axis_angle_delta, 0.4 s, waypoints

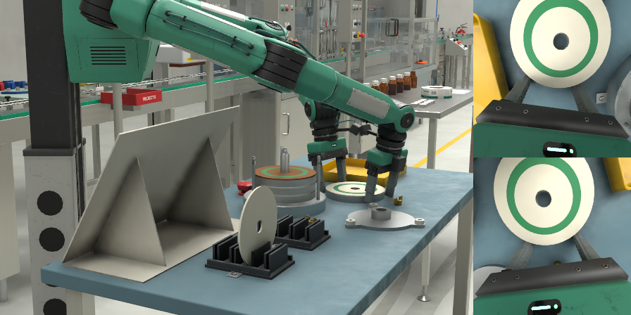R 708 -114 16, -12 13 -98, 72 70 0, 79. L 604 -6 15, 13 -13 -98, -71 -70 0, 80. Base. Camera 342 -1879 477, 0 98 -20, 100 -1 0

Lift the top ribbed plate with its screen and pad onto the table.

right position: 0.4 -0.3 0.2; rotation: 0.68 0.66 0.31 1.6; gripper: 7.7
left position: -0.3 0.4 0.0; rotation: -0.74 -0.66 0.15 1.3; gripper: 7.7
base: 0.0 0.0 0.0
